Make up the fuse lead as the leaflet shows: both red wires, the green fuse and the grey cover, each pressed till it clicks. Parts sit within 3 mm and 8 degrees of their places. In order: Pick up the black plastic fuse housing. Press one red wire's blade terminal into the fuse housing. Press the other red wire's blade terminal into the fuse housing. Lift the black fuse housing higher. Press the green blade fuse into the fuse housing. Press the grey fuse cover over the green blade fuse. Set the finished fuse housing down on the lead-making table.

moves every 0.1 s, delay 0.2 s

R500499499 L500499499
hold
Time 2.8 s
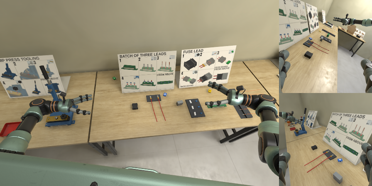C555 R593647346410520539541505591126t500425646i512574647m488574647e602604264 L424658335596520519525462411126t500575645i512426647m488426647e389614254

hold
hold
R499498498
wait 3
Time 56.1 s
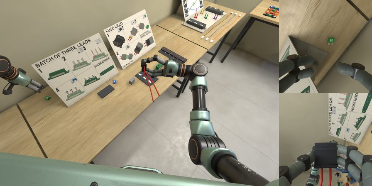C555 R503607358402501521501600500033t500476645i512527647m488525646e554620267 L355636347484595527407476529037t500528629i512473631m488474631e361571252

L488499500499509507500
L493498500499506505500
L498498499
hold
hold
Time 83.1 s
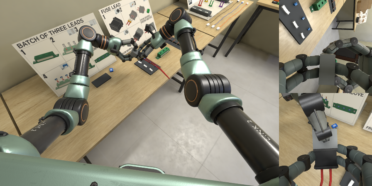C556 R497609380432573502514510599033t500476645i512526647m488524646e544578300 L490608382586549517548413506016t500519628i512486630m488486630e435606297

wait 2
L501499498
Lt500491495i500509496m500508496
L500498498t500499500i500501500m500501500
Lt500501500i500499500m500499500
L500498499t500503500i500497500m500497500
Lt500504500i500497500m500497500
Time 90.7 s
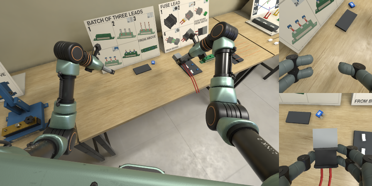C556 R553622382465587535582511555033t500476645i512527647m488525646e564600288 L453620365530582548585500448040t500529630i512472631m488472631e423621275

R490531503491525490500i500474491
R493529506493520492500m500479493
R495526508496513495500
R498522508498507497500
R500515506
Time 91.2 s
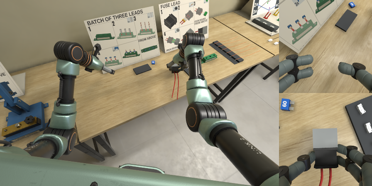C556 R548639384497596528600500510033t500476645i512527647m488524646e549600289 L453620365530582548585499448040t500529630i512472631m488472631e423621275

R500511505
R500506503t500526490i500476492m500481494
R500504501t500520493i500481494m500486496
R500501500
hold
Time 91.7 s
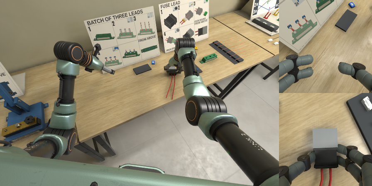C556 R547647387501596526600498504033t500476645i512527647m488524646e549595292 L453620365530582548585499448040t500529630i512472631m488472631e423621275

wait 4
R500500499
hold
hold
hold
R500501499t500522492i500480494m500485495
Rt500525490i500478493m500482494
R500502499t500527488i500475491m500480493
R500499499t500529487i500474491m500479493
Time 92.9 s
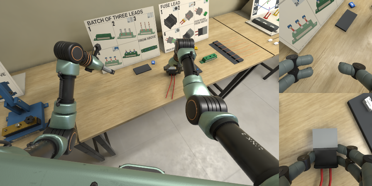C555 R547648388501596527600498504033t500475645i512527647m488524646e549595293 L453620365530582548585499448040t500529630i512472631m488472631e423621276

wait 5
Rt500516495i500485496m500488497
R500498499t500502500i500498500m500499500
Rt500499500i500501500m500501500
Rt500498500i500502500m500502500
Rt500497500i500503500m500503500
Rt500493500i500506500m500507500
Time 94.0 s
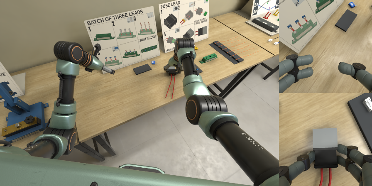C556 R547648388501596527600498504037t500474645i512528647m488526647e549594293 L453620365530582548585499448040t500529630i512472631m488472631e423621275

R501499498t500486500i500512500m500513500
R501498498t500488500i500509500
R501495497
R501490496
R502481493501500500500
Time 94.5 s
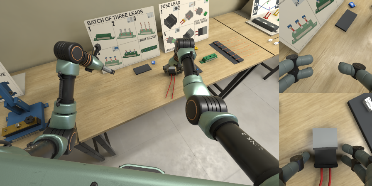C556 R547647388501596527600498504061t500461645i512539647m488538647e549595292 L453620365530582548585499448040t500529630i512472631m488472631e423621275

R504473490502500500500
R510466487503500500500
R516462485504500500500
R518465485504500500500
R517470487504500500500
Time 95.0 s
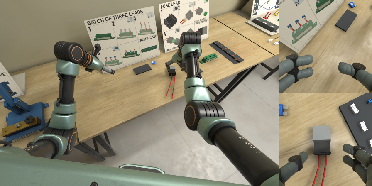C556 R550635384501595530600498504064t500459645i512539647m488540647e548599289 L453620365530582548585499448040t500529630i512472631m488472631e423621275

R512479490
R508487493501500500500
R504493497
hold
hold
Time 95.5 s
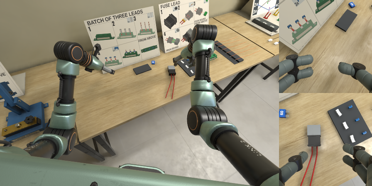C556 R556624379501594535600498504064t500459645i512539647m488540647e551603287 L453620365530582548585499448040t500529630i512472631m488472631e423621276

hold
hold
hold
hold
hold
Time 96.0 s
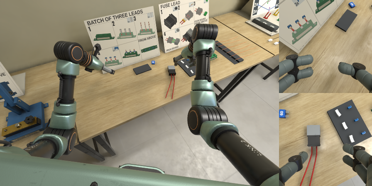C556 R556623379501594535600498504064t500459645i512539647m488540647e551603287 L453620365530582548585499448040t500529630i512472631m488472631e423621275

hold
hold
hold
hold
hold
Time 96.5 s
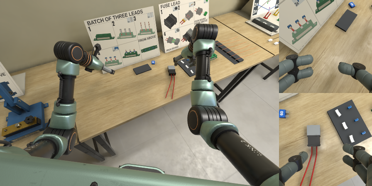C556 R556623379501594535600498504064t500459645i512539647m488540647e551603287 L453620365530582548585499448040t500529630i512472631m488472631e423621275

done
